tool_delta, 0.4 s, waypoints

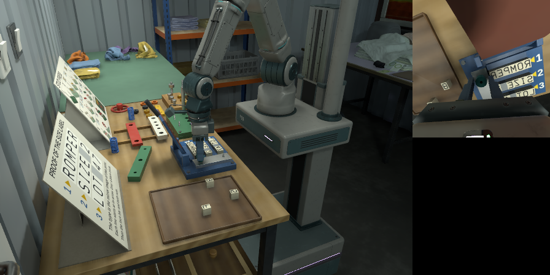R -28 508 879, 0 100 0, -8 0 100, 33. Base. Camera 569, -1 46 89, 100 1 0

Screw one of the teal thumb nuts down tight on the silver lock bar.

R500500500500500389500 B500500500
